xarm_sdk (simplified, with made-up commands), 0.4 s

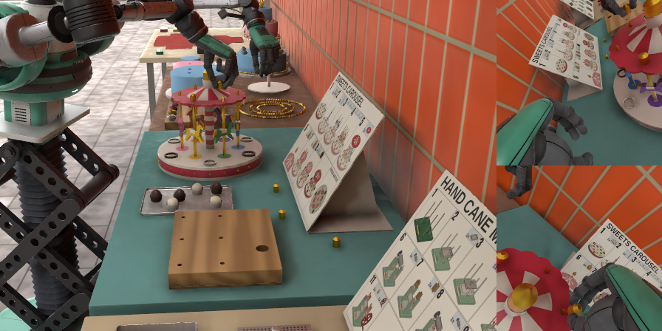R 481 79 212, 0 -1 -100, 94 34 0, 8, tips 15 34 124, 23 57 125, 6 56 125, -10 42 57, -22 41 52. L 533 376 183, -1 0 -100, -64 77 0, 25, tips 15 -27 124, 24 -67 125, 6 -67 125, -10 -40 66, -21 -39 60. Base. Camera 858 -1389 573, -19 91 -37, 98 20 -1
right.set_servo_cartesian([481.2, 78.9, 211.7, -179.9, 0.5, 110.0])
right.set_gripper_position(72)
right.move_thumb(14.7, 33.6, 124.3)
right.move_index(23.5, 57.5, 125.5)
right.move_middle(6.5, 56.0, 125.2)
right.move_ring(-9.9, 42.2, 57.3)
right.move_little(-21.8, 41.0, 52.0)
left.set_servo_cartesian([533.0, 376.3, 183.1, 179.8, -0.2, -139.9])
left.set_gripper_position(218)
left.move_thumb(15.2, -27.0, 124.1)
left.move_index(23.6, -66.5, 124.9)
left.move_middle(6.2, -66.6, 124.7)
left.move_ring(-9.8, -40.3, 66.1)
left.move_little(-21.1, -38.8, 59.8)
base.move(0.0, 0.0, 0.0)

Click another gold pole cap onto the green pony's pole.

right.set_servo_cartesian([483.2, 80.2, 208.7, -179.9, 0.4, 109.9])
right.set_gripper_position(0)
right.move_thumb(17.2, 50.7, 118.3)
right.move_index(22.0, 48.5, 122.5)
right.move_middle(5.5, 48.7, 122.1)
right.move_ring(-9.9, 41.1, 59.6)
right.move_little(-21.0, 40.3, 53.7)
left.set_servo_cartesian([532.7, 376.5, 183.1, 179.8, -0.2, -139.9])
left.move_thumb(15.0, -26.9, 124.1)
left.move_index(23.6, -66.6, 124.9)
left.move_middle(6.2, -66.4, 124.6)
left.move_ring(-9.8, -40.4, 66.1)
left.move_little(-20.8, -38.8, 59.9)
